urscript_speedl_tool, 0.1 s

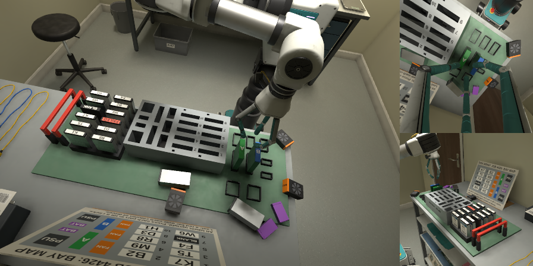R 216 526 343, -1 100 0, 98 1 -18, 37, tips 0 -25 199, 22 13 200, -22 13 200. Base. Camera 1538, 8 83 55, 100 -10 0

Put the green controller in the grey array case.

speedl(in_tool([-0.001, -0.016, 0.002, -0.03, 0.00, 0.00]), a=5)
rq_move(201)
set_thumb([0.000, 0.000, 0.000])
set_index([0.000, 0.000, 0.000])
set_middle([0.000, 0.000, 0.000])
set_base([0.000, -0.008, 0.00])
